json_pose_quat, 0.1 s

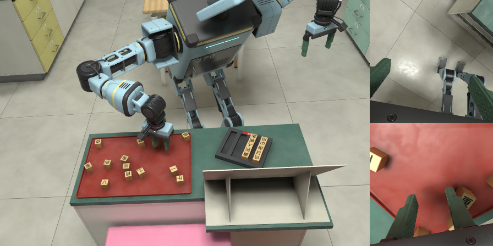R 430 -408 78, 0 0 -100, -72 -69 0, 40. L 413 312 282, 0 0 -100, 0 -100 0, 110. Base. Camera 1286 -592 1056, -67 23 -71, 40 91 -8
{"right": {"position": [0.430, -0.408, 0.078], "rotation": [0.001, -0.919, 0.394, 0.003], "gripper": 0.040}, "left": {"position": [0.413, 0.312, 0.282], "rotation": [0.000, 1.000, 0.001, 0.001], "gripper": 0.110}, "base": [0.000, 0.000, 0.000]}

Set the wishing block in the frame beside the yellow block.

{"right": {"position": [0.413, -0.473, 0.077], "rotation": [0.000, -0.920, 0.391, 0.006]}, "left": {"rotation": [0.000, 1.000, 0.001, 0.000]}}
